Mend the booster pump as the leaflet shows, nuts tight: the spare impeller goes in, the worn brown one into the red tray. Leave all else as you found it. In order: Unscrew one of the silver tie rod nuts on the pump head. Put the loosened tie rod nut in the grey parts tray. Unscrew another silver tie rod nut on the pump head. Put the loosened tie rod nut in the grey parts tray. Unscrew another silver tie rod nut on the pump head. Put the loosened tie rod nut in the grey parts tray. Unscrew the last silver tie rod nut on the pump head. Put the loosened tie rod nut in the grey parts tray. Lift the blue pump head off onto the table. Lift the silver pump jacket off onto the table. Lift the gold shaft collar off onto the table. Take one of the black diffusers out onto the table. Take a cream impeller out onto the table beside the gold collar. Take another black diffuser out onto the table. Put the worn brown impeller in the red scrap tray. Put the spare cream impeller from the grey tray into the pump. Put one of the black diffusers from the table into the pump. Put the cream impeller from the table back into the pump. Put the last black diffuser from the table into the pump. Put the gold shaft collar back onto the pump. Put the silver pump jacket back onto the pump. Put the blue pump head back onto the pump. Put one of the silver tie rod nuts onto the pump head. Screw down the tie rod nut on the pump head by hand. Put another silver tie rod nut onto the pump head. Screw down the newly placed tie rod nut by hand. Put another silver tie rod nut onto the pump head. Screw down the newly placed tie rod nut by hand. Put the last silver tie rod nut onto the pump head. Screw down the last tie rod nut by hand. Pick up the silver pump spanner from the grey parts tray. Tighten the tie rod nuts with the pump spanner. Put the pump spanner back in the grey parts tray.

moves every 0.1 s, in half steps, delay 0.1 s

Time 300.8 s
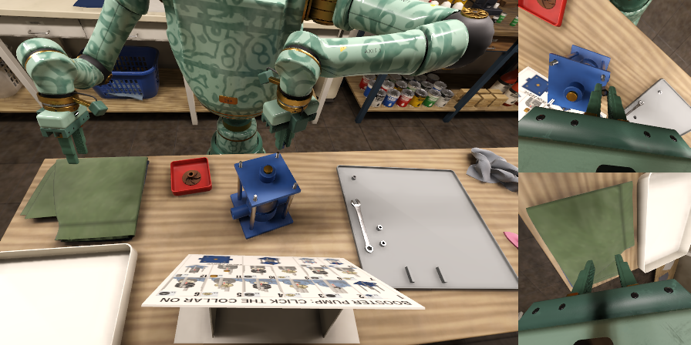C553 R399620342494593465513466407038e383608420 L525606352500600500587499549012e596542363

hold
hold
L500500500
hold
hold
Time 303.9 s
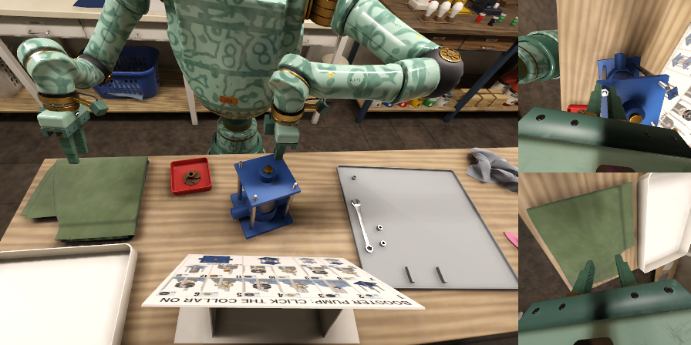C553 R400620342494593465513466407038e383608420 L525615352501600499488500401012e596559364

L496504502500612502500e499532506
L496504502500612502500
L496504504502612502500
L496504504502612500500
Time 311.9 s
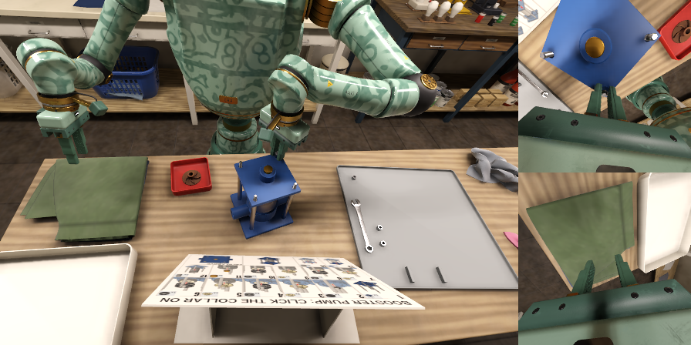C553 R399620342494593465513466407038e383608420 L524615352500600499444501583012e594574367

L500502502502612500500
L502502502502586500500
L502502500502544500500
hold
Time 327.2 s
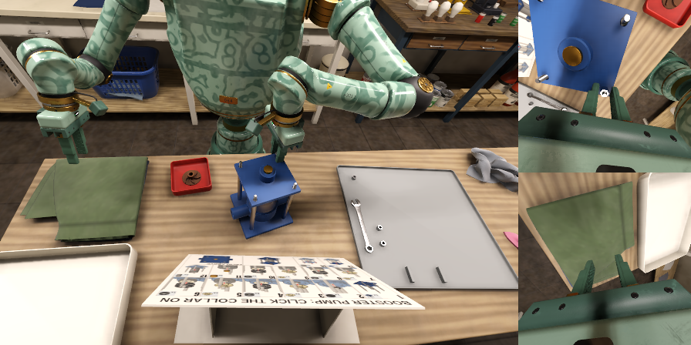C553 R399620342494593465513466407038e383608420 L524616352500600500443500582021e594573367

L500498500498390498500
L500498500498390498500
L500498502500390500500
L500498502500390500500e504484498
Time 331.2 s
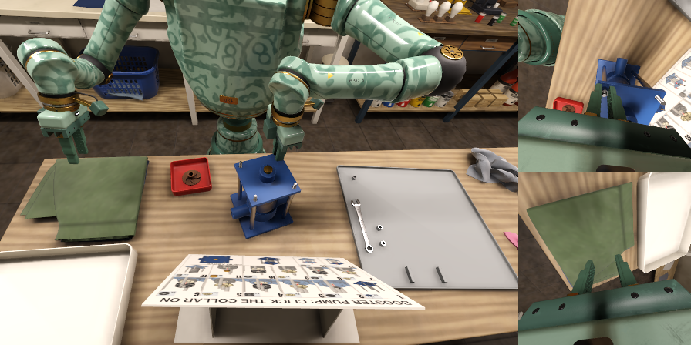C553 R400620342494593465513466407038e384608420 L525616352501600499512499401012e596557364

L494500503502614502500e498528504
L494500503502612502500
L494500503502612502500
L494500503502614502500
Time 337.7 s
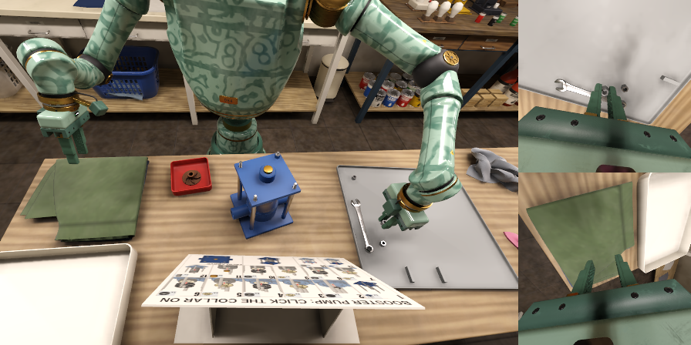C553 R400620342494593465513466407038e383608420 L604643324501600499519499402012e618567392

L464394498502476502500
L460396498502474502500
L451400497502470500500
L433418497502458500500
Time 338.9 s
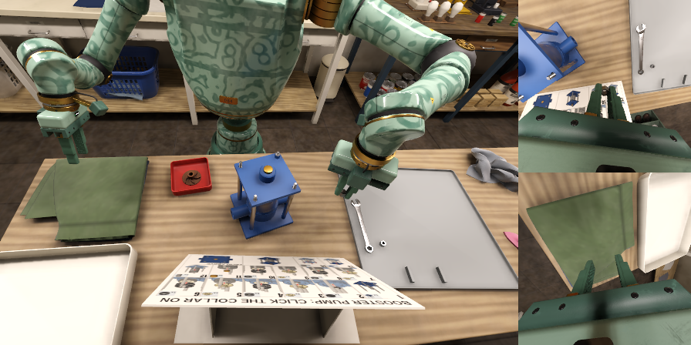C553 R400620342494593465513466407038e383608420 L554607321501600500597499475012e604556370

L391482494498428500500
L389484494500426500500
L391484494500428500500
L393486494498430500500
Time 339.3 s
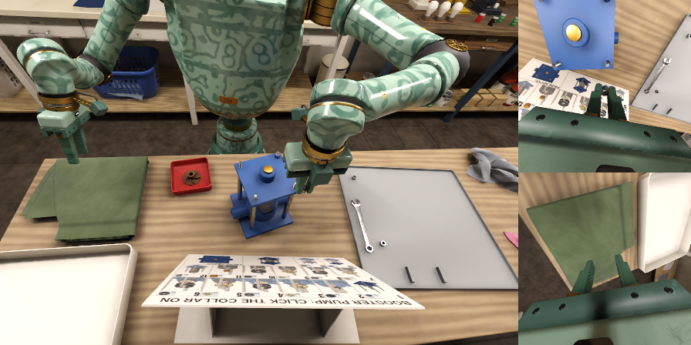C553 R399620342494593465513466407038e383608420 L531604320501600500596499528012e588551358

L401492495498434502500
L427510498498452502500
L458524499498470502500
L484520500
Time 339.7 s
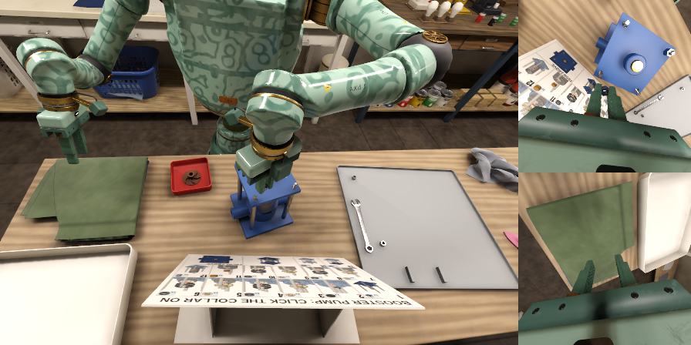C553 R399620342494593465513466407038e383608420 L512604319501600500577499564012e575548353

L496508500500496500500
hold
L500498502500500500500
hold
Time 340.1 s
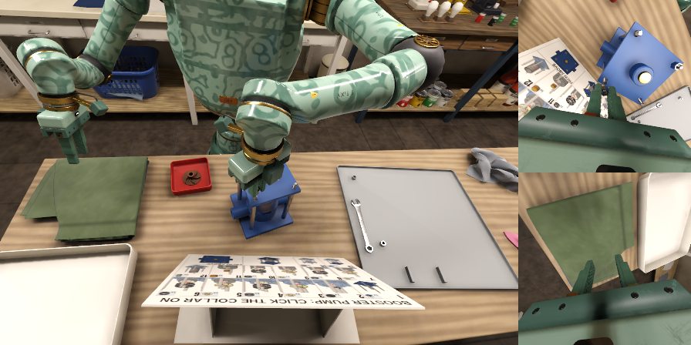C553 R399620342494593465513466407038e383608420 L511606318501600500575500567012e575549352

hold
hold
L500500500
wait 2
L498514504
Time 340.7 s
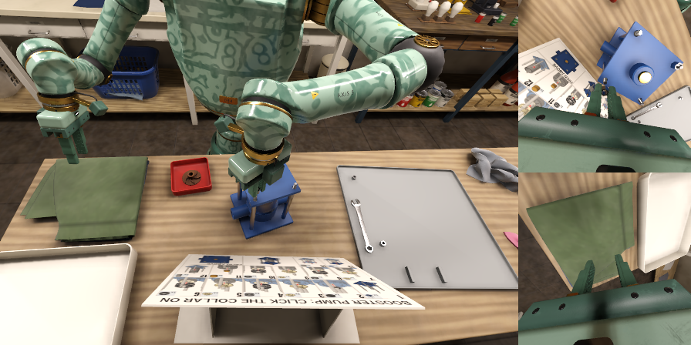C553 R399620342494593465513466407038e383608420 L511606318500600500575500567012e575549352

L499528506
L498532504
L500526502
L500516502
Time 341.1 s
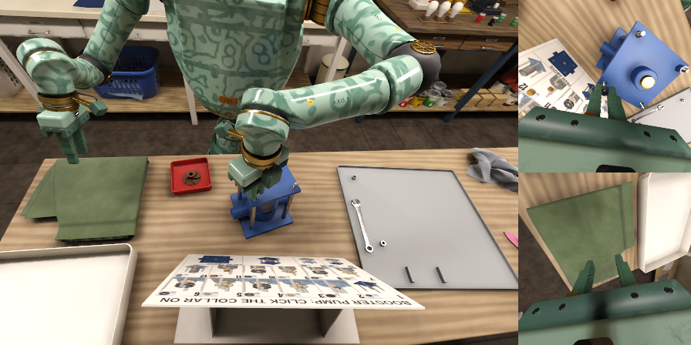C553 R399620342494593465513466407038e383609420 L511611319501600500575500567012e575552352

hold
hold
hold
L500504502
L500508500
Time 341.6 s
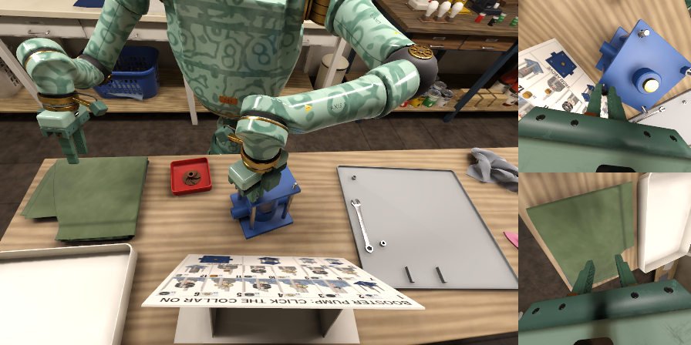C553 R399620342494593465513466407038e383608420 L511613319500600500575500567012e575553352

L500510500e500516502
L500510502500508500500
L500506502500544502500
L498504502500584502500
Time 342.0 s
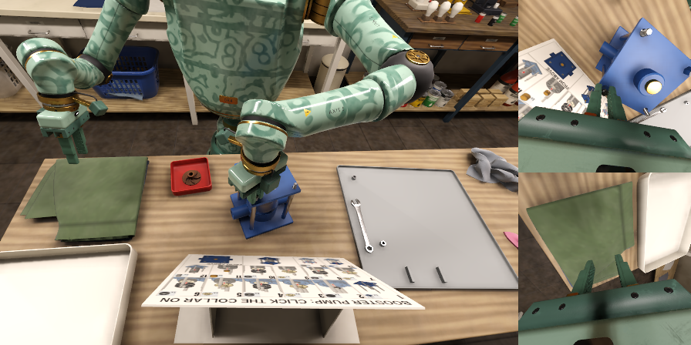C553 R400620342494593465513466407038e384608420 L511615319500600499578500562012e575556353

L498504502502606500500
L498504502502612500500
L498504502500612500500
L498504502500612500500
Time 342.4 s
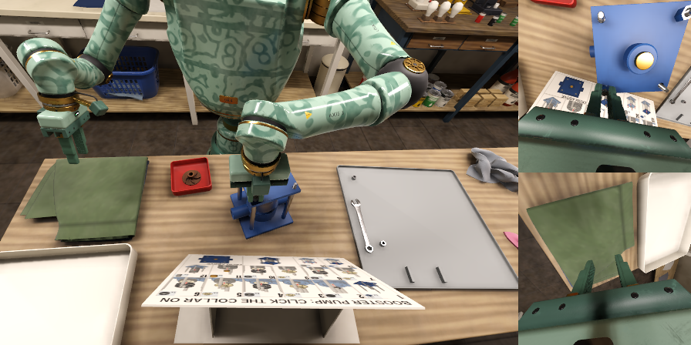C553 R400620342494593465513466407038e384608420 L511615319500600500600500492012e575560353

L498504502502612500500
L496504502502612500500e494532505
L496504502502610502500
L496504502502610502500
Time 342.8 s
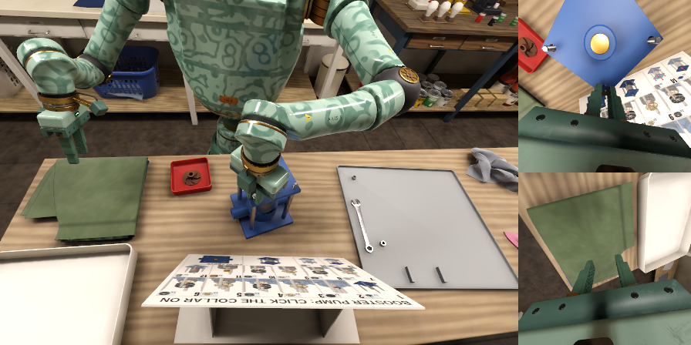C553 R400620342494593465513466407038e384608420 L511615319500600500563499422012e574566354

L496504502500612502500
L496504502500612502500
L496504502500612502500e491532507
L496504502500612502500
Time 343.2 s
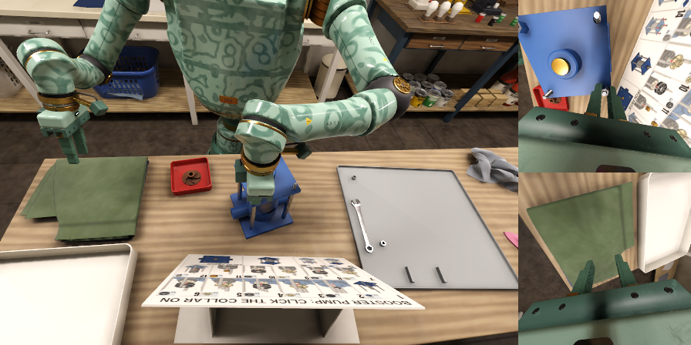C553 R400620342494593465513466407038e384608420 L511615319500600500488500401012e573571355

L496504502500612502500
L496504502502612502500e489530507
L496504502502612500500
L496504502500612502500
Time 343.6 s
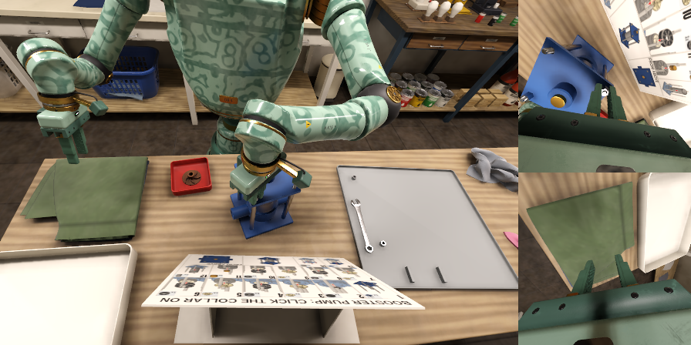C553 R400620342494593465513466407038e384608420 L511615319500600500420500440012e571576356

L496504502500612502500e487534509
L496504502500612502500
L496504502502610502500e490520505
L496504502502612502500e496506502
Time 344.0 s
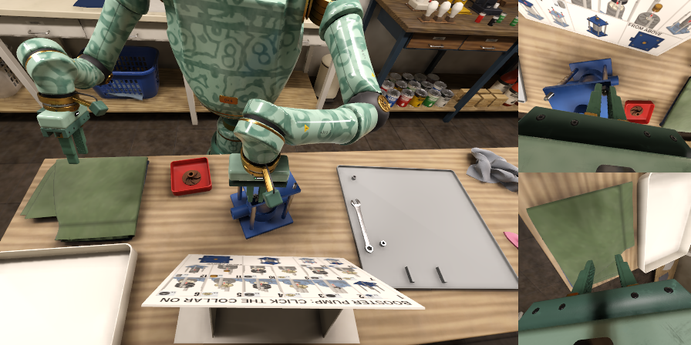C553 R400620342494593465513466407038e383608420 L511615319500600499401501516012e568581357

L496504502502612502500
L498504502502612502500e500504502
L498504502502610502500
L498504502502604502500e500500500
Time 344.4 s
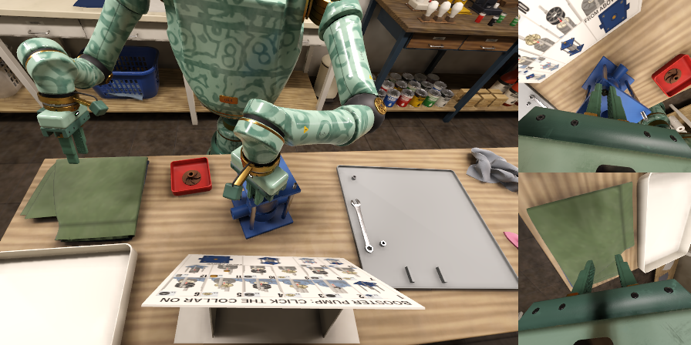C553 R400620342494593465513466407038e383608420 L511615319500600499443501582012e568581358

L498504502500566502500
L498504502500526502500
L498504502502506500500
hold
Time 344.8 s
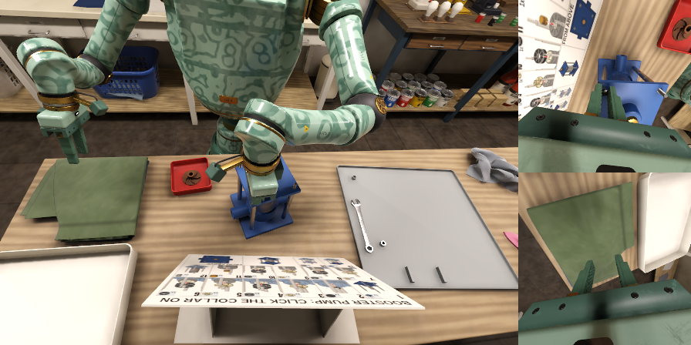C553 R400620342494593465513466407038e384608420 L511615319500600499479501598012e568581358

hold
L498504502500500500514
L498504502500500500509
L498500500500492502500
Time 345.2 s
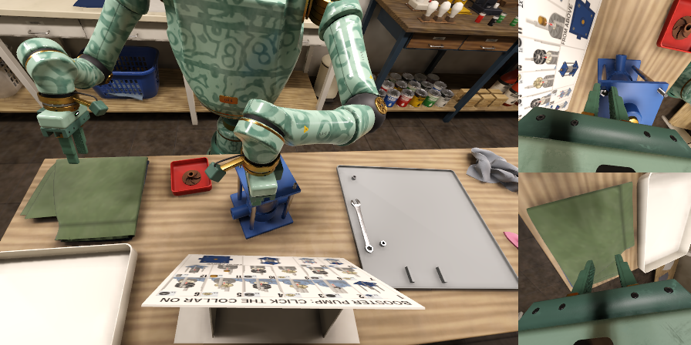C553 R399620342494593465513466407038e384608420 L511616319500600499479501598026e568582358

L500498500500456500500
L502498500500416500500
L502498500500394500500
L500498502500390500500
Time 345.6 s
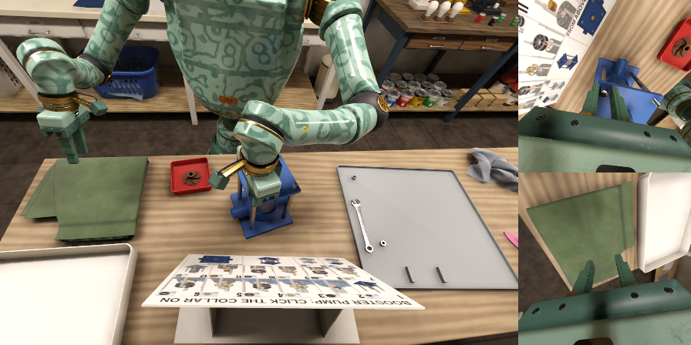C553 R399620342494593465513466407038e384608420 L511616319500600500442500582021e570578357

L500498502500388500500
L500498502500390500500e510478495
L500498500500390500500
L500498500500390500500
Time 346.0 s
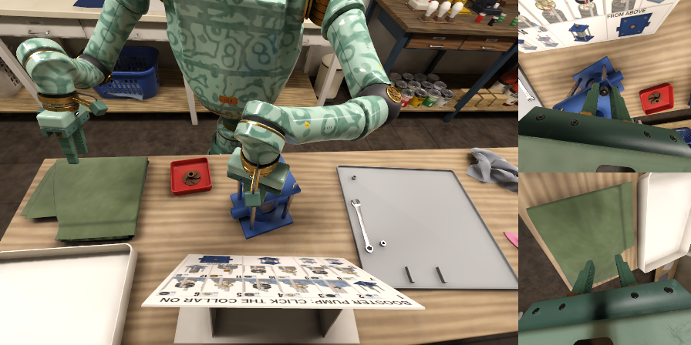C553 R399620342494593465513466407038e384608420 L511615319500600500401500515021e572572355

L500498500500390498500
L500500502500390500500
L500498502500390500500
L502498502500390500500
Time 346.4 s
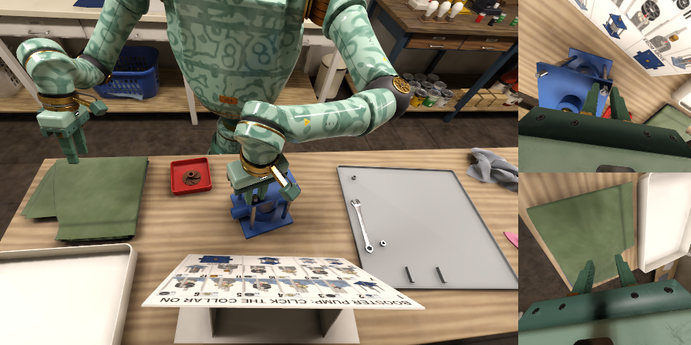C553 R399620342494593465513466407038e384608420 L511615319500600500421500439021e574566354

L502498500500390500500e502480496
L500498500500390500500
L500498502500390500500
L500498502500390500500
